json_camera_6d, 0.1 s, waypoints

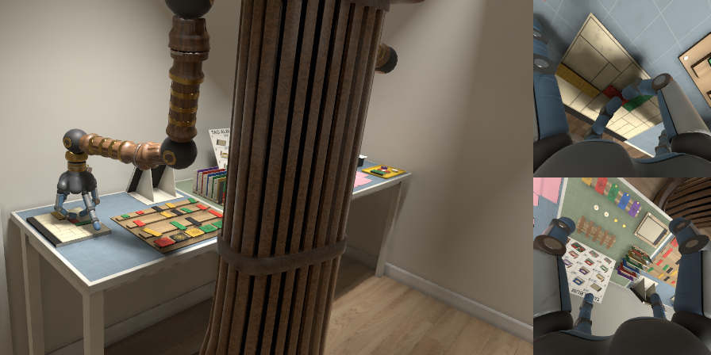R 50 -320 1811, -11 95 29, -82 8 -56, 195, tips 0 -110 179, 109 0 179, 0 109 179, -109 0 179. L -679 143 1473, -12 95 30, 67 -15 73, 8, tips 0 14 162, 143 0 160, 0 -14 162, -144 0 159. Base. Camera 1470, 11 -95 -29
{"right": {"position": [0.050, -0.320, 1.811], "rotation": [0.556, 0.302, -0.775, -0.824, 0.076, -0.562], "gripper": 0.195, "thumb": [0.000, -0.110, 0.179], "index": [0.109, 0.000, 0.179], "middle": [0.000, 0.109, 0.179], "ring": [-0.109, 0.000, 0.179]}, "left": {"position": [-0.679, 0.143, 1.473], "rotation": [-0.737, -0.281, 0.615, 0.666, -0.147, 0.731], "gripper": 0.008, "thumb": [0.000, 0.014, 0.162], "index": [0.143, 0.000, 0.160], "middle": [0.000, -0.014, 0.162], "ring": [-0.144, 0.000, 0.159]}, "base": [0.000, 0.000, 0.000]}

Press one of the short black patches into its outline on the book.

{"right": {"position": [0.050, -0.320, 1.811], "rotation": [0.555, 0.304, -0.774, -0.824, 0.077, -0.561], "gripper": 0.195, "thumb": [0.000, -0.110, 0.179], "index": [0.109, 0.000, 0.179], "middle": [0.000, 0.109, 0.179], "ring": [-0.109, 0.000, 0.179]}, "left": {"position": [-0.591, 0.114, 1.531], "rotation": [-0.742, -0.276, 0.611, 0.661, -0.149, 0.735], "gripper": 0.029, "thumb": [0.000, 0.025, 0.163], "index": [0.147, 0.000, 0.157], "middle": [0.000, -0.024, 0.163], "ring": [-0.146, 0.000, 0.158]}, "base": [0.000, -0.001, 0.000]}
